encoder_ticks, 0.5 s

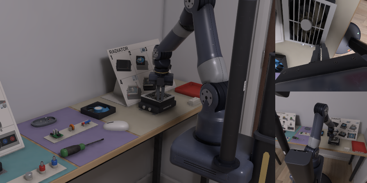R joints 23 30 103 0 47 39, 413 -150 80, 0 0 -100, -88 -47 0, 7. Torso joints 491. Base. Camera -452 1210 692, 56 -76 -34, -80 -60 3
2309,2393,3216,2045,2584,2492,7,491,0,0,2048

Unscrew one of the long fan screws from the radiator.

2309,2394,3215,2048,2584,1720,0,491,0,0,2048
